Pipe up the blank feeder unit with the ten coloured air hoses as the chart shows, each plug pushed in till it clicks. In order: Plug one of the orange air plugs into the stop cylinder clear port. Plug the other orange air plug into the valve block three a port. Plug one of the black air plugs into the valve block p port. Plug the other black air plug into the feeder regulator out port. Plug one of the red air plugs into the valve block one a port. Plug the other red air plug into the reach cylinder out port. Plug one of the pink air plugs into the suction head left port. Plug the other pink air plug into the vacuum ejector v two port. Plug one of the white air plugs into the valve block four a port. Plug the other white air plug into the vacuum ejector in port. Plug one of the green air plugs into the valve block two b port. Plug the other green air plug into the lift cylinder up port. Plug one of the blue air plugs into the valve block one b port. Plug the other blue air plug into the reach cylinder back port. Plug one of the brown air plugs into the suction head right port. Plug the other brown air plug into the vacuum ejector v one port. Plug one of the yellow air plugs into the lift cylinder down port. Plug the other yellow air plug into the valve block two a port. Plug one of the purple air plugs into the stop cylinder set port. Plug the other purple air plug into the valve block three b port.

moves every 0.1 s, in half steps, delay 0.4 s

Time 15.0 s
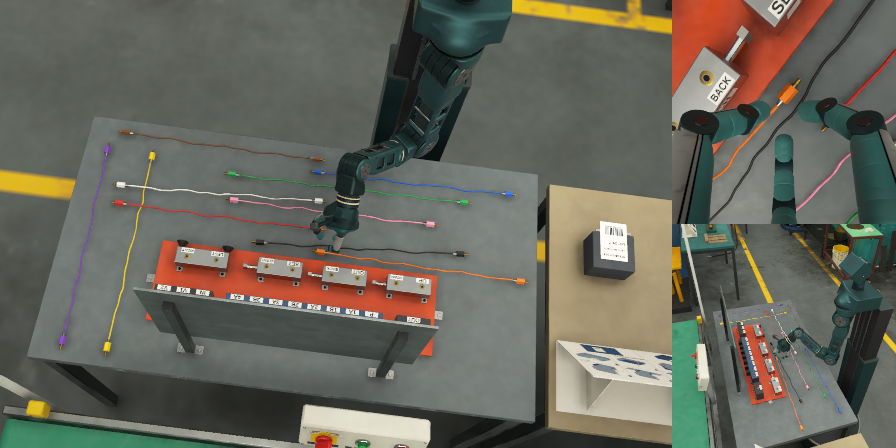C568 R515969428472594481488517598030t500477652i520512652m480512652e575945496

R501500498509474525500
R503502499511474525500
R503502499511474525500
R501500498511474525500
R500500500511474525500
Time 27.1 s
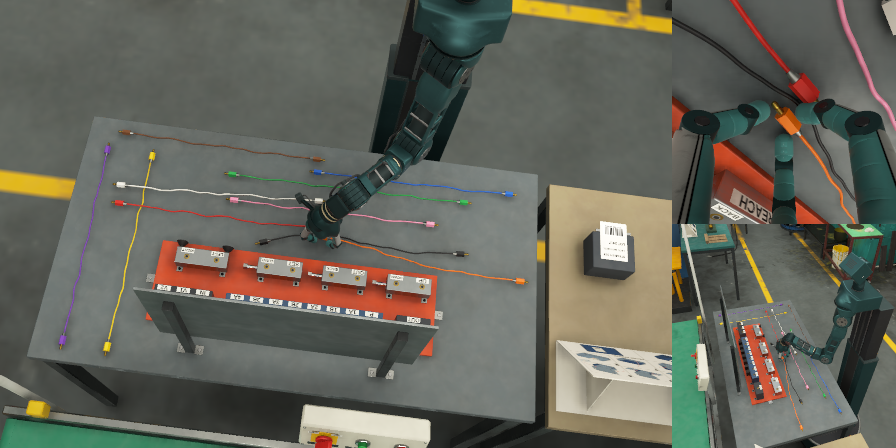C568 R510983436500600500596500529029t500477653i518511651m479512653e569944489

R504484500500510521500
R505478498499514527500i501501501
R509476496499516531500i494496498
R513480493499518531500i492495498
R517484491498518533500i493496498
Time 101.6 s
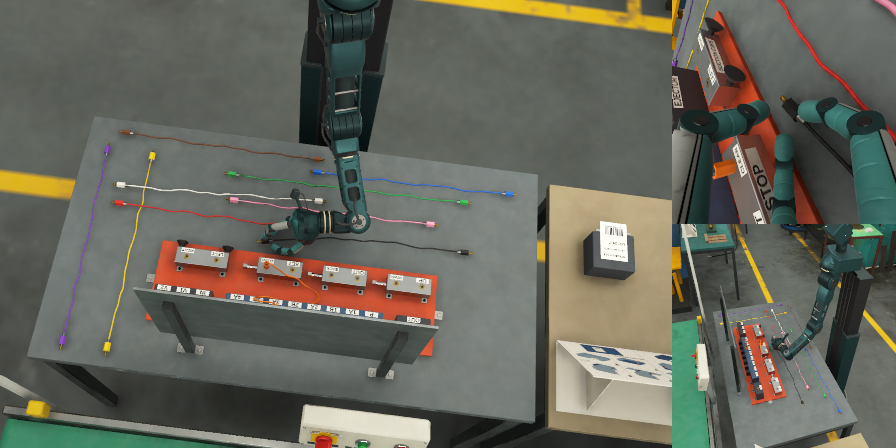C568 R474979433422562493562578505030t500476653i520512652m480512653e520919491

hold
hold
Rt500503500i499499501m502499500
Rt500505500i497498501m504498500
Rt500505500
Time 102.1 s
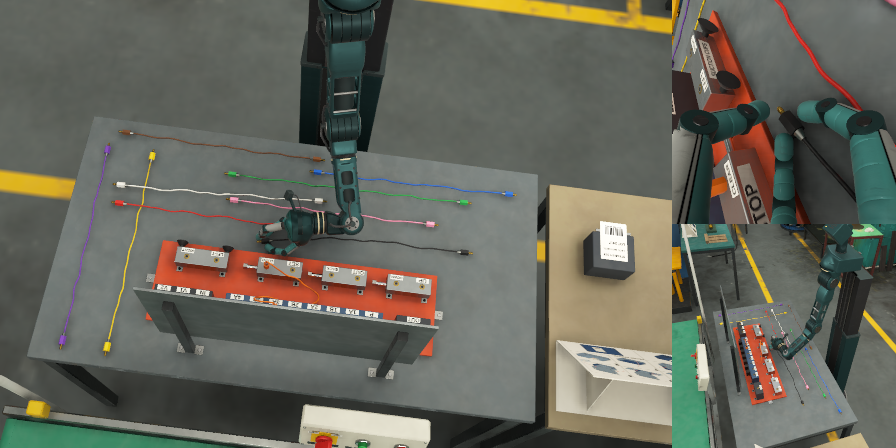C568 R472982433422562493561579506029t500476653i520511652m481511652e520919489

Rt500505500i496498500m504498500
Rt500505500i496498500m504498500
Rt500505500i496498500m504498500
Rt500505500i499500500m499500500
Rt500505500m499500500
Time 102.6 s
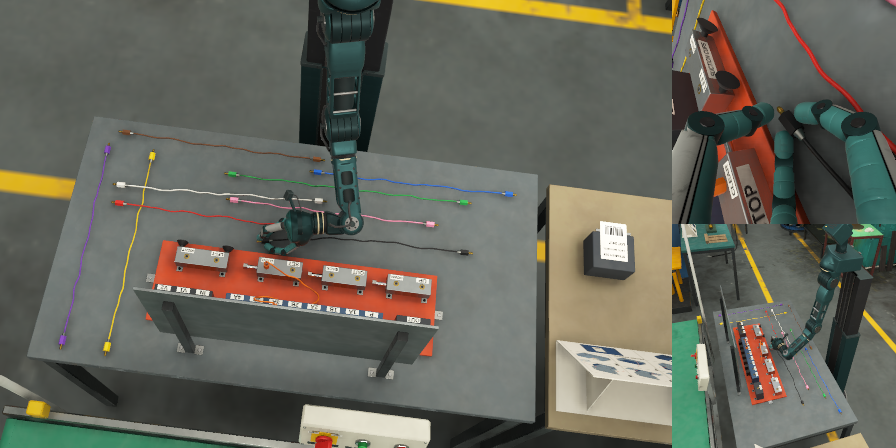C568 R472982433422562493562579506020t500482652i516509652m484509652e520919489

Rt500505500i500500499
Rt500505500
Rt500505500
Rt500502498i496498498m504498498
Rt500508494i486492493m514492492
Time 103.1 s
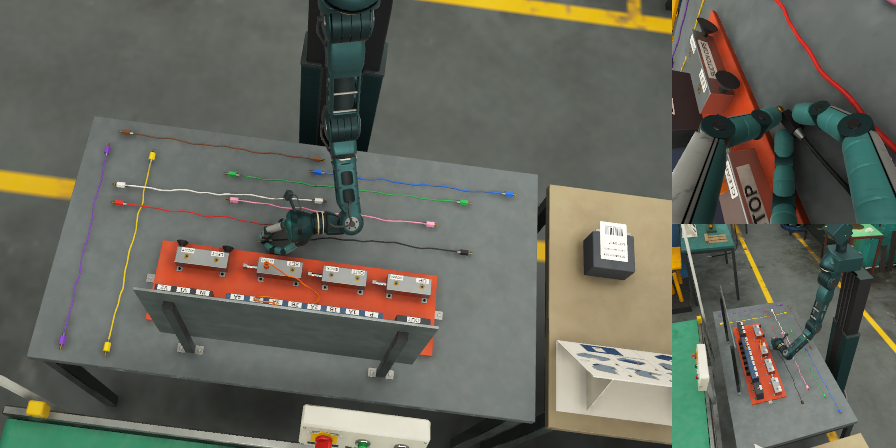C568 R472982433422562493562579505014t500490653i515509653m485509653e520919489

Rt500516489i476486485m524486484
Rt500520486i471483478m529483478
Rt500516489
Rt500514491
hold
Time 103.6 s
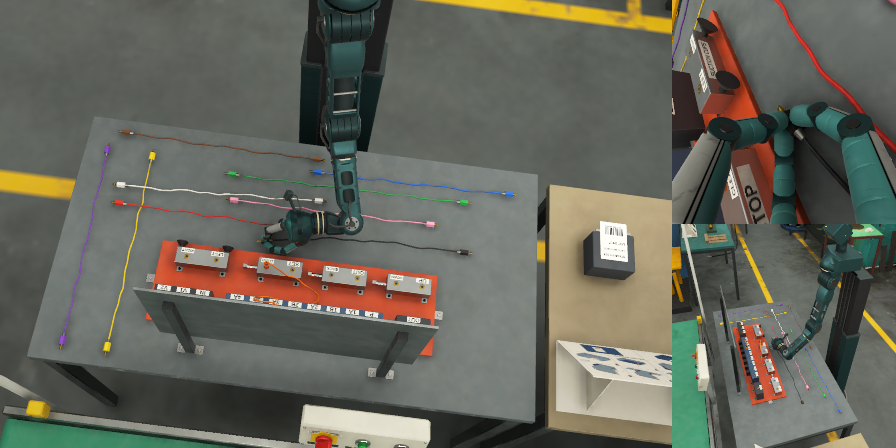C568 R472982433422562493562579505004t500497649i512507651m488507651e520919489

Rt500513491
R500498500
R503484499
R507464499
R513444498497502496500
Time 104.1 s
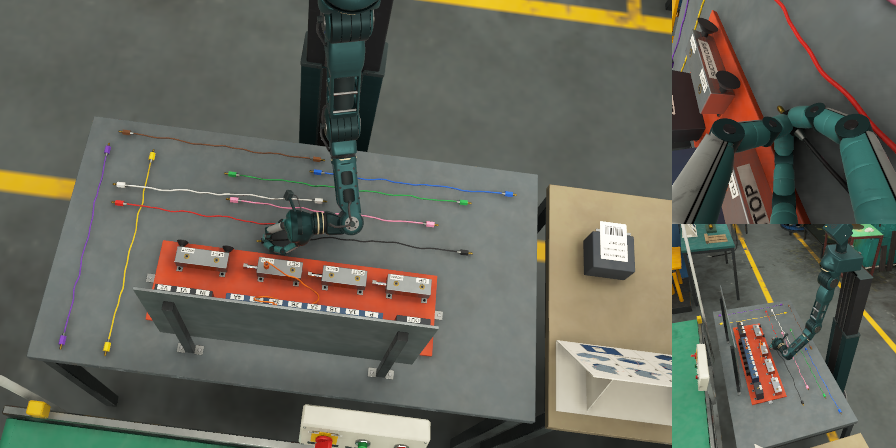C568 R472982433422562493562579505001t500500648i511507651m489507651e520919489

R517426498496504491500i472485478m528485478
R522410498495506481500
R529404498494508474500t500514489i473485479m527484479
R537406495491510470500
R543412492491512467500
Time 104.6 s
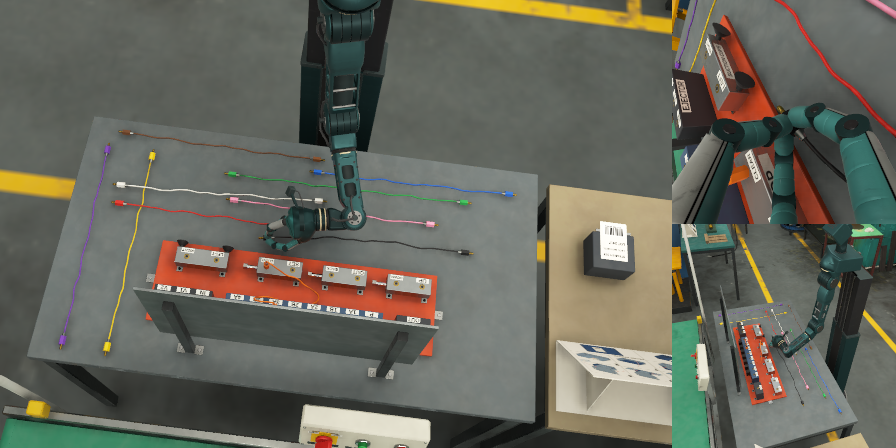C568 R474971432424565493564576503001t500500648i511507651m489507651e519920496

R553428491492512466500
R562446491489510466500
R561464493484504471500
R555476496478496474500
R549484498474492476500
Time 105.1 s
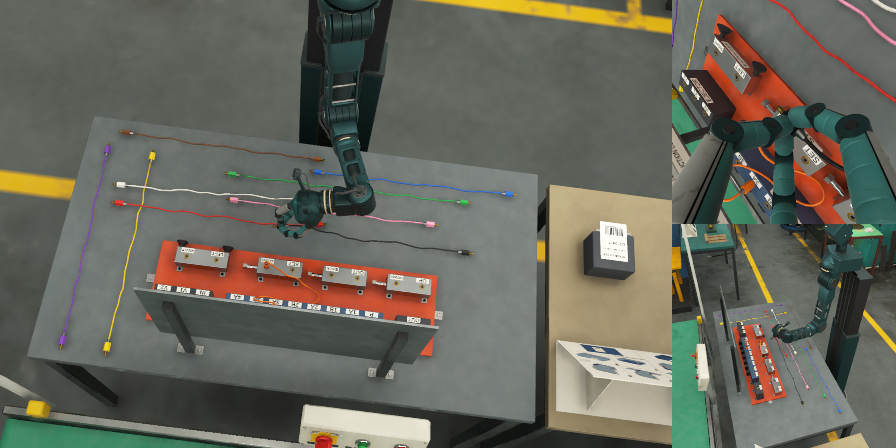C568 R486948431445583493583555492001t500500647i511507651m489506651e519920497

R547488498472490476500
R548492497473492474500
R549494495473494474500
R550494493476496473500
R548496492478498469500
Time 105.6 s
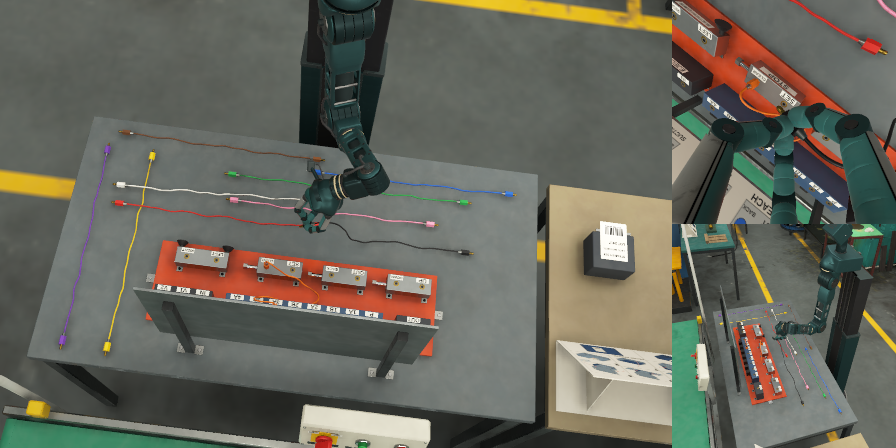C568 R501942430467591474594530487001t500501647i511507651m489506651e519920500

R548496488481500469500
R546496482482502467500
R546496475485504464500t500513491
R544496470488504464500
R542496462490506465500
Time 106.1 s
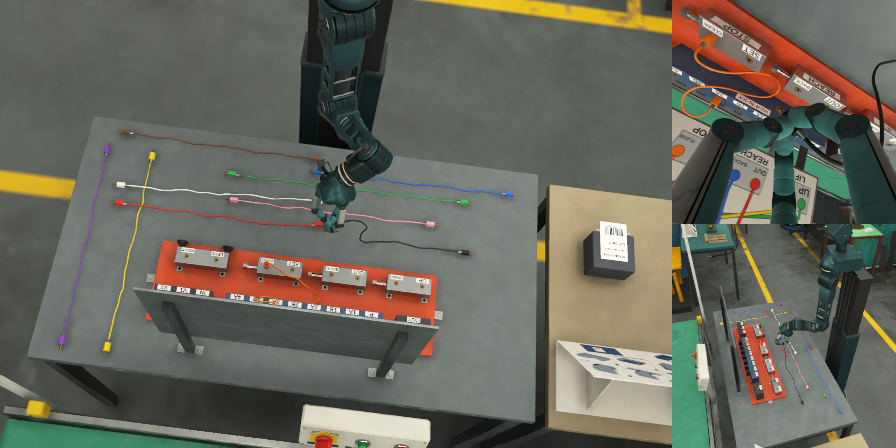C568 R514940427489589455599505486001t500501647i511507651m489506651e517921505

R539498455494506465500
R535498446497508464500
R530498439500508463500
R525498429503510463500
R522498423506510464500
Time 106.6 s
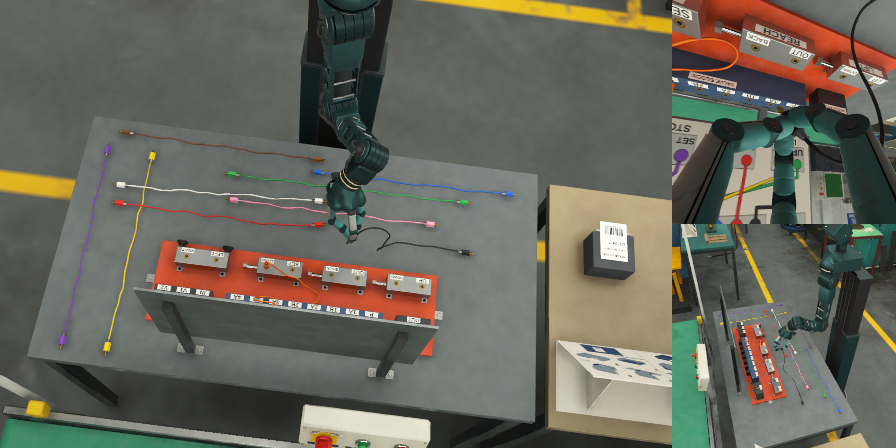C568 R527939418517581444593468482001t500501647i511507651m489506651e518921501

R519500417510510466500
R515504412513508468500
R513510411520506472500
R512516417525504475500
R509530430525500480500
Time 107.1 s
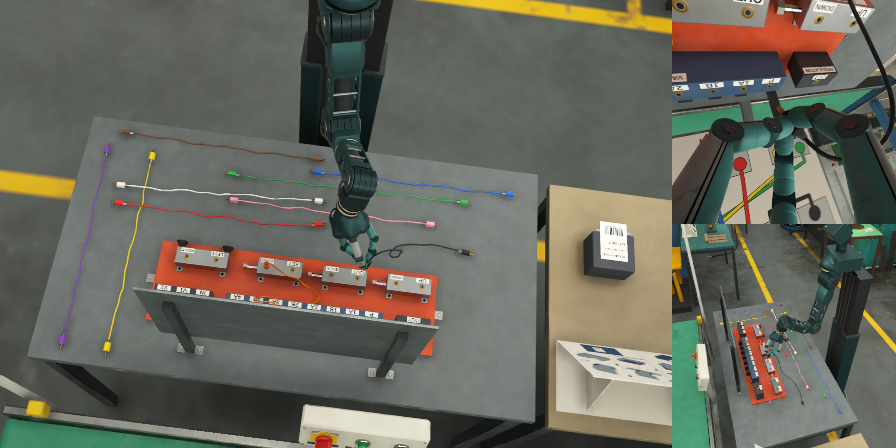C568 R535939398538574445576441472001t500501647i511507651m489506651e520917483

R504546443521500482500
R499560461511500488500
R497566476502502492500
R499558490
R500542496
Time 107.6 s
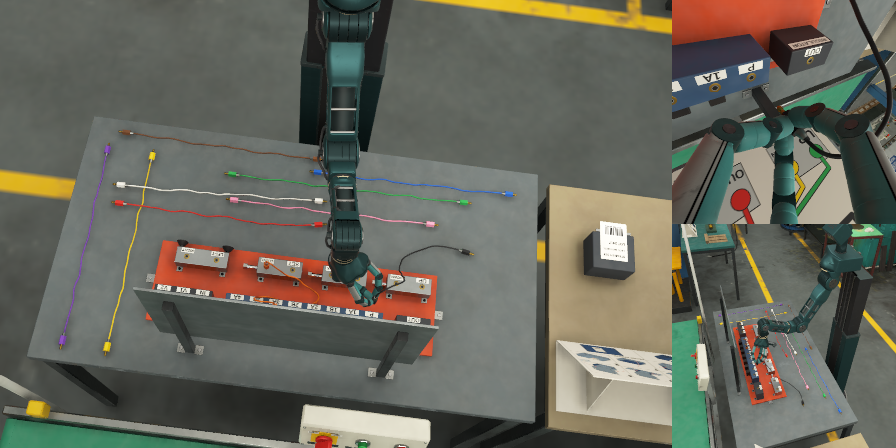C568 R538946378553574459561433457001t500501647i511507651m489506651e518906459

R500524500
hold
hold
R500500500
R500502500
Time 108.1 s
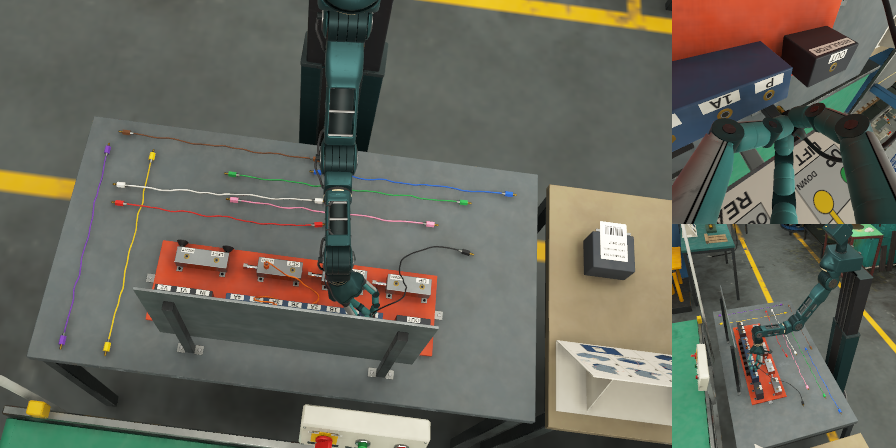C568 R538958374556572459558431456001t500501647i511507651m489506651e517904456

R502508501496502503500
R503516502495504504500
R503516502
R502512501
R500508500
R499508502
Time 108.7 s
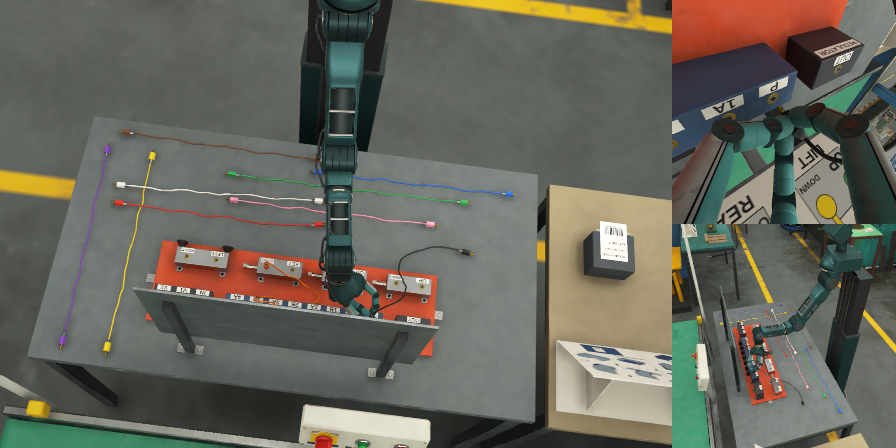C568 R538960374554573457558431457001t500501647i511507651m489506651e517905458

R499506502
R500506500
R500504500
hold
R500502500500500500500
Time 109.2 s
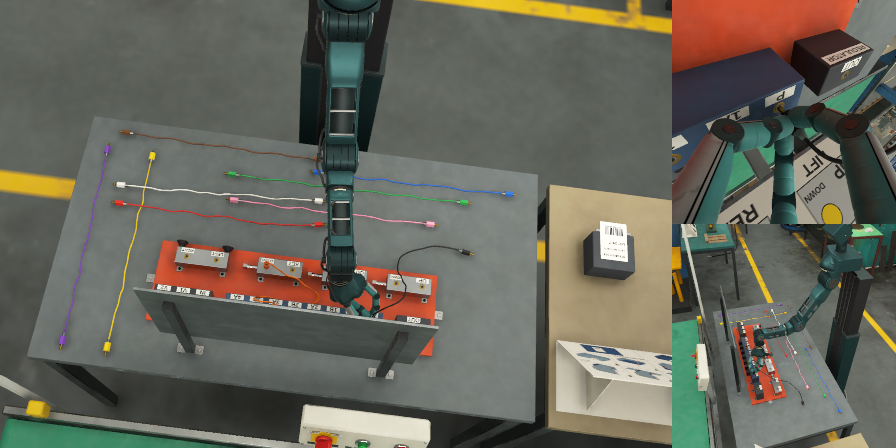C568 R538963375553573457558431457001t500501647i511507651m489506651e517906458

hold
hold
hold
R500506500
R500510500
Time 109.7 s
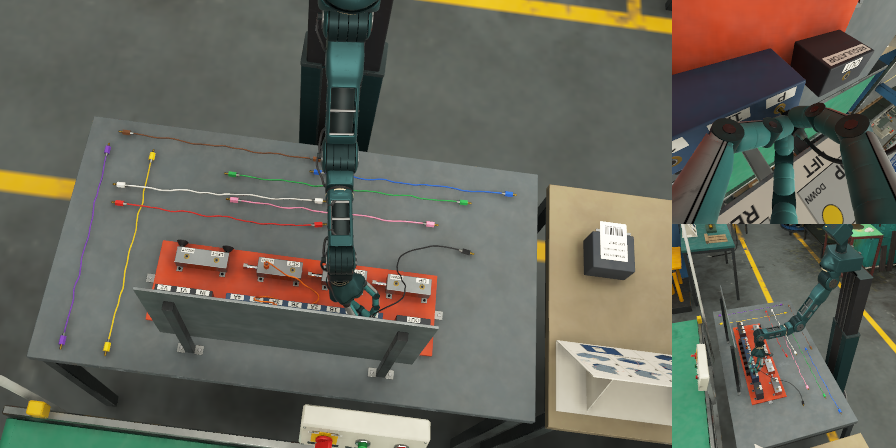C568 R539963375553572456558431457001t500501647i511507651m489506651e517906458

R501512498
R501514498
hold
hold
R500504500
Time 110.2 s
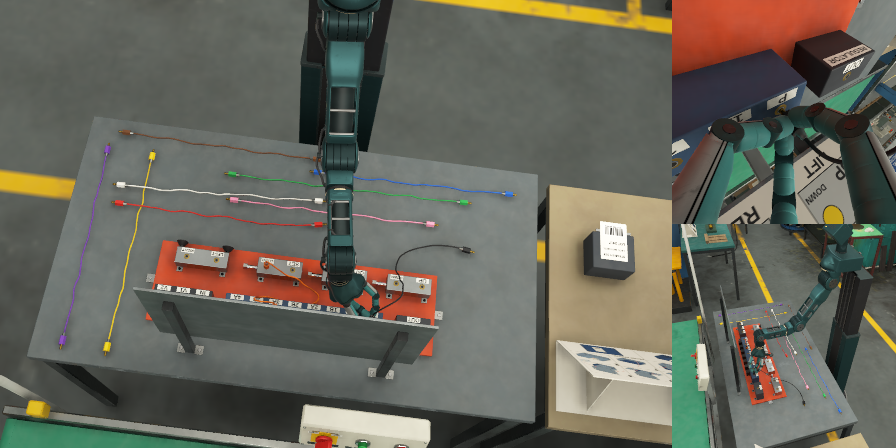C568 R539964375553572456558431457001t500501647i512507651m489506651e517906458

R500502500
hold
hold
hold
hold
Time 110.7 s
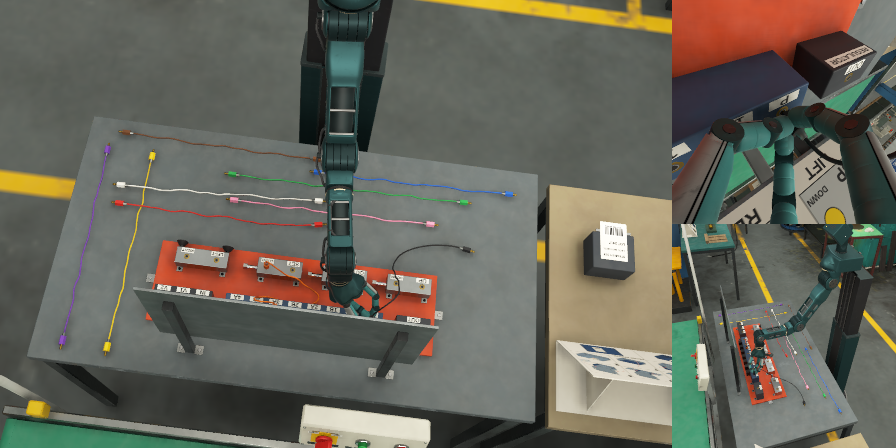C568 R538964375553572456558431457001t500501647i511507651m489507651e517906458

hold
hold
Rt500511492i475486481m525486481
Rt500500498i486492490m515492490
Rt500485504i500500499m500500499
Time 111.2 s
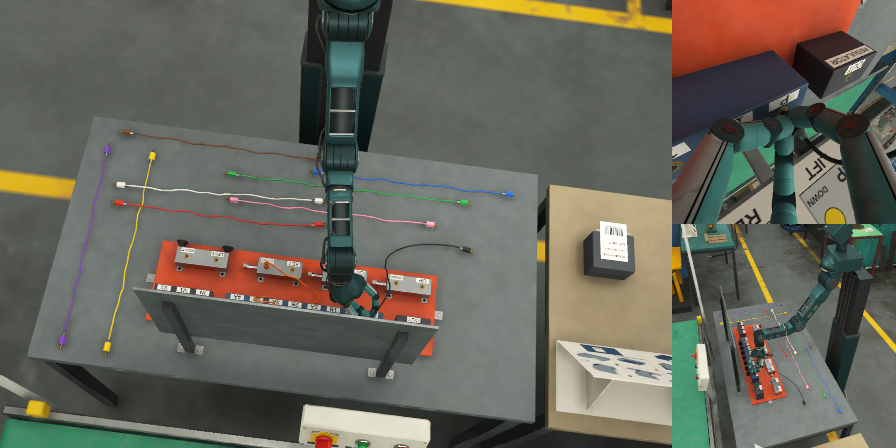C568 R538964375553572456558431457001t500501647i511507651m489507651e517906458

Rt500481506i506504502m493504502
R500500500t500482505i507504502m492504502
Ri507504502m492504502
Rt500490503i503502501m497502501
Rt500490503
Rt500489504i499500500m501499500
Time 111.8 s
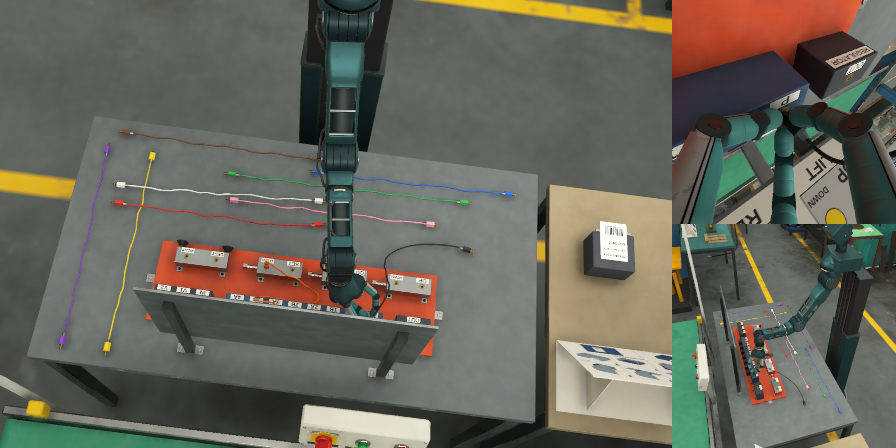C568 R538964375553572456558431457013t500488650i514508651m486508651e517906458

R499502502t500488505
R499500502502500505500t500487505
R503500499505502516500
R505500498506504526500t500488504
R508500498508506532500t500488504
R511500497508506534500
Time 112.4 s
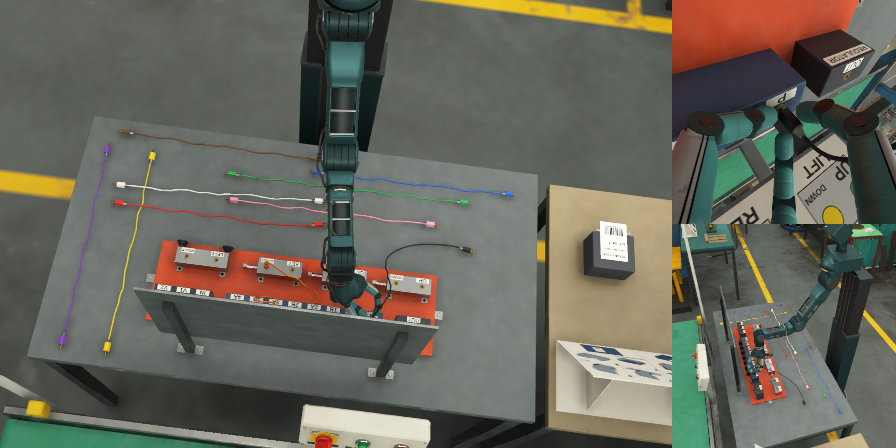C568 R539963374553573456559431457023t500483651i518511653m482511653e518906458

R510502494508506534500
R509502496508506534500
R509500496508506534500
R509500496508504532500
R506498497506504526500t500496501
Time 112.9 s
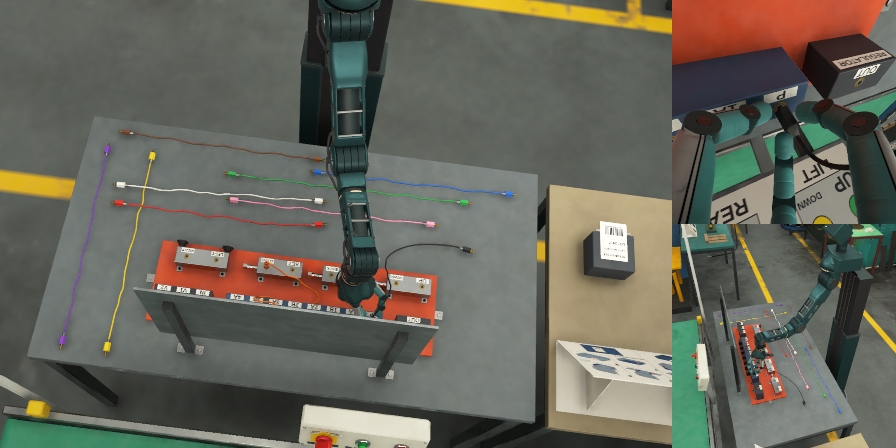C568 R540962374534584458570448452026t500478653i518511653m482510653e524903455

R504498497504504518500t500498500
Rt500502499
R501498498501500503500t500507498
Rt500507498
Rt500508499i495497500m505497500
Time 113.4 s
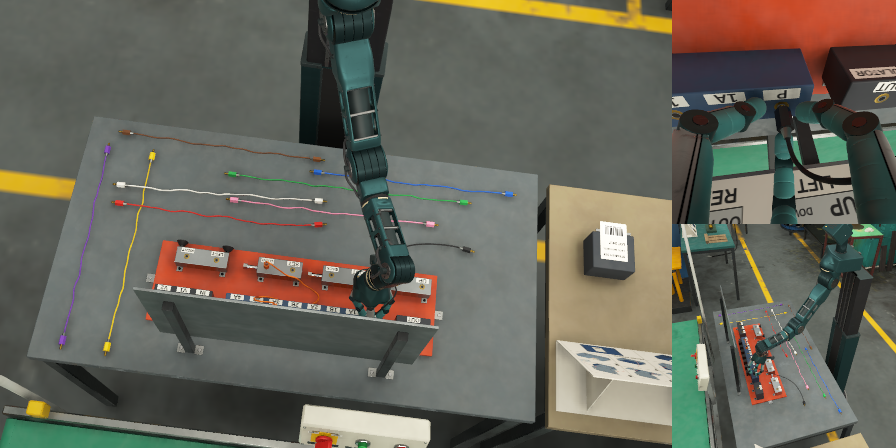C568 R541962373505593464580474445031t500471655i518510653m482510653e535894447

Rt500507499
Rt500506500m505497500
Rt500505500i495497500m505497500
Rt500505500i495497500m505497500
Rt500505500i495497500m501499500
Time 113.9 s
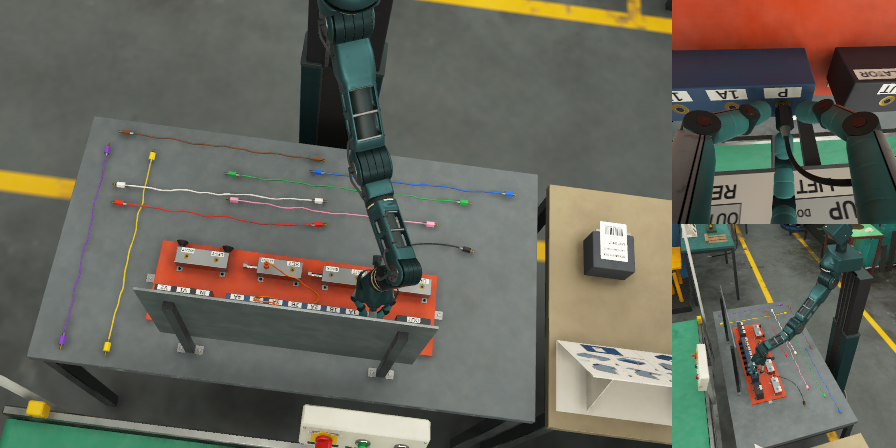C568 R541962373503593464580477445022t500480653i516509653m484509653e535893446

Rt500509496i488493494m512493493
Rt500519489i476486483m525486483
Rt500524485i471483477m530482477
Rt500523486m529483478
Rm529483478
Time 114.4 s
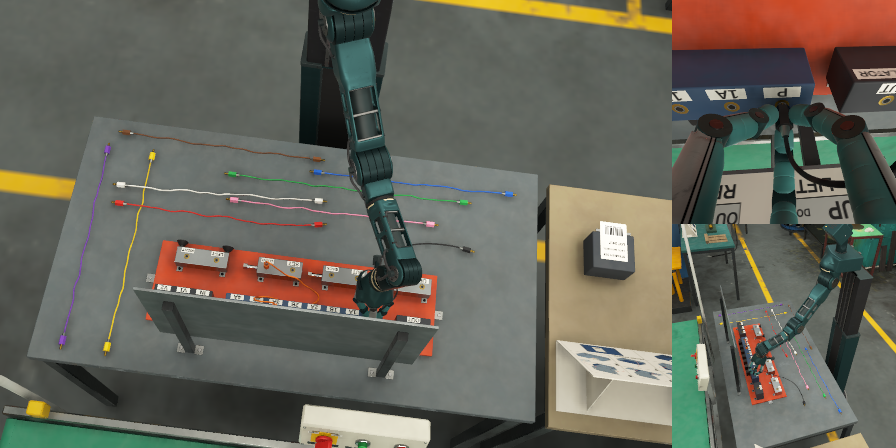C568 R541962373503593464580477445012t500486654i512507654m487507654e535893446

R501504498503500499500t500523486i471483477
R500508496504500500500t500524486m530483477
R500512496t500525485i469482475m532482475
R500516496t500526484i468482474m532481474
R500520496
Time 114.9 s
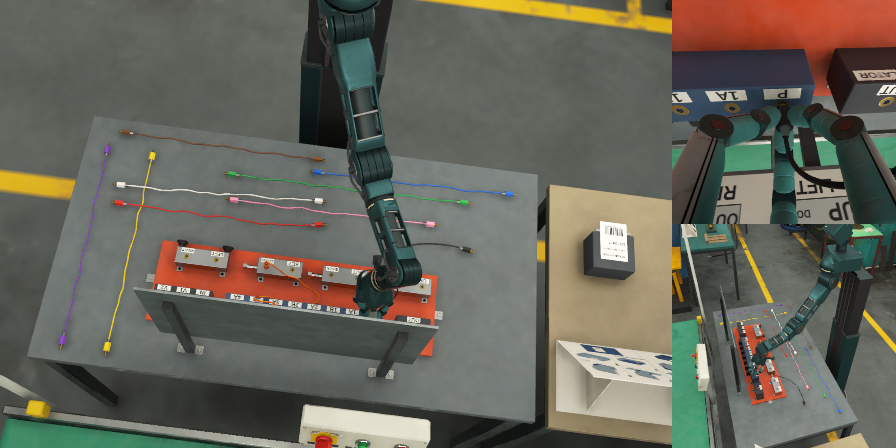C568 R541962373503594465580477445008t500488652i511506653m489506653e535892445

R500524496
R500526496
R500522496
R502520497
R502518497
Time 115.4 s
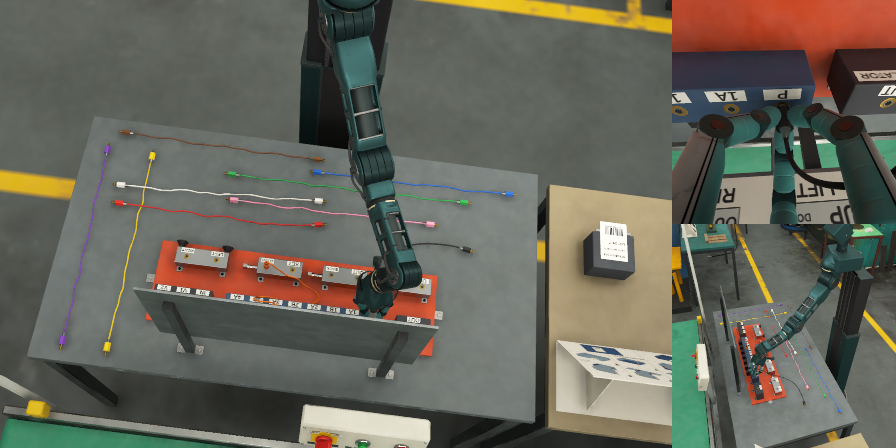C568 R541963373503594466580478444008t500488652i511506653m489506653e536889443

R502510497
R501504498
R501500498
R500496500
hold
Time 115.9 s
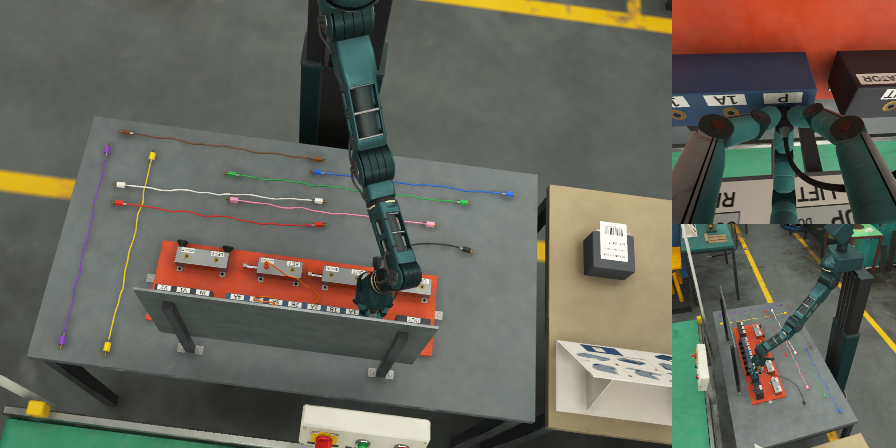C568 R541964373503594466580478444008t500488652i511506652m489506653e536889443

R501496498
hold
hold
R501502498
R501508498t500525485i469482475
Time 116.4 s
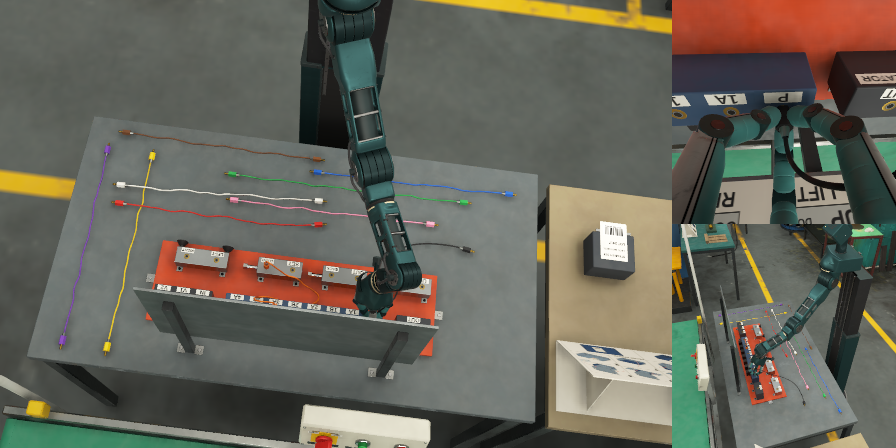C568 R541963373503594467580478444008t500488652i511506653m489506653e536891444

Rt500518490i477487483m524486483
Rt500503496i493496494m507496494
Rt500493500i506503499m494503499
Rt500492500i508504500m492504500
Rt500492501i508505501m492505501
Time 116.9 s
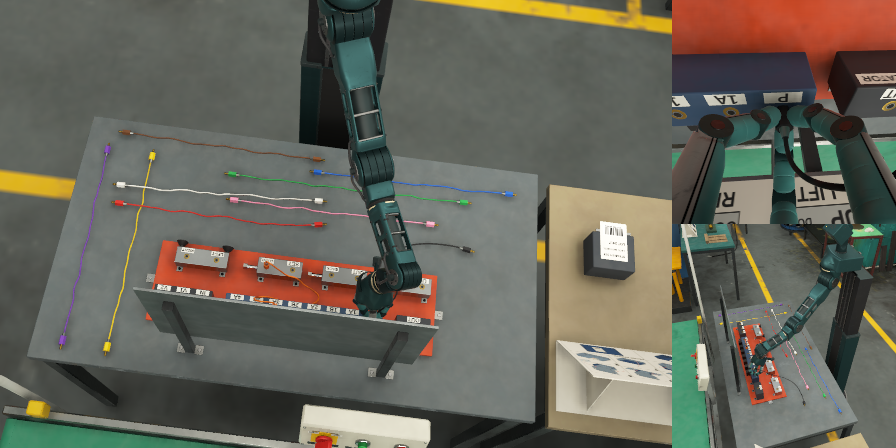C568 R541963373503594466580478444008t500488652i511506653m489506653e536890443

Rt500493502i505503501m495503501
Rt500493502i501501500m499501500
hold
Rt500494502
R498506503
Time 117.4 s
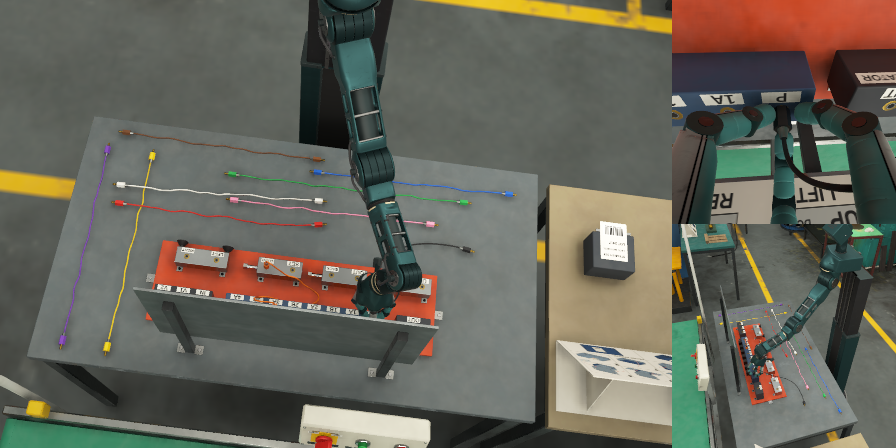C568 R542964372503594466580478444024t500481651i518511652m482510652e536890443

hold
Rt500495503
R497502505t500492503i502501500m498501500
R497486510t500491503
R497464517
R497444521495498497500t500500499
R497436526487496495500t500504498
R496438528476494494500t500505498
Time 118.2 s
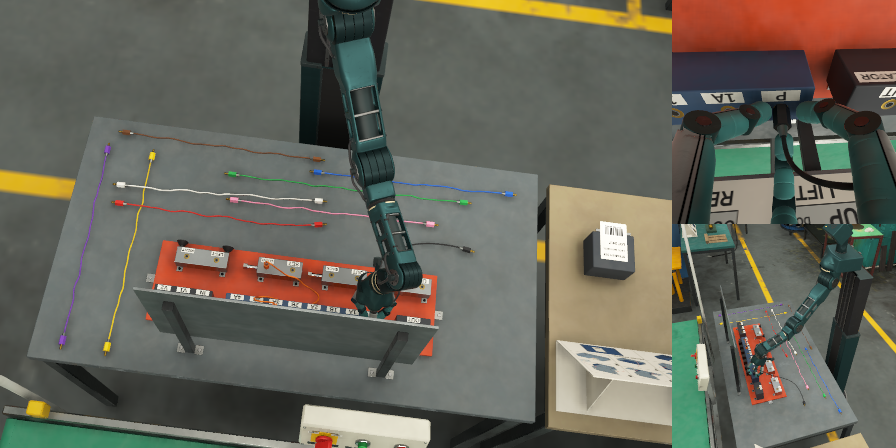C568 R542962373503594466580478444031t500474654i520511652m480511652e536891445

R496444523468494491500
R496452519468500487500
R497458514471508482500
R499464511475514475500
R498466508477516471500
